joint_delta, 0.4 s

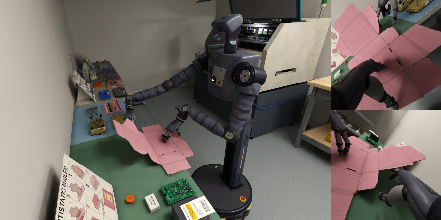R joints 54 17 -32 33 89 -71 -87, 668 -164 921, 8 27 -96, 26 93 28, 73, tips 21 33 125, 22 135 106, 6 106 125, -10 40 67, -21 39 61. L joints 15 6 -55 104 -15 -88 58, 429 -26 877, -1 -1 -100, -100 -5 1, 96, tips 15 12 123, 21 -106 124, 3 -111 123, -13 -107 122, -28 -104 102. Torso joints 814. Base. Camera 790 947 1613, -28 -85 -45, -94 34 -5

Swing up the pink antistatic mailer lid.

R466542451679464401560503t499500500i512507492m500500500r500500500l500500500 L502497511479534502488495t500500500i500500500m503512504 T499 B500500500
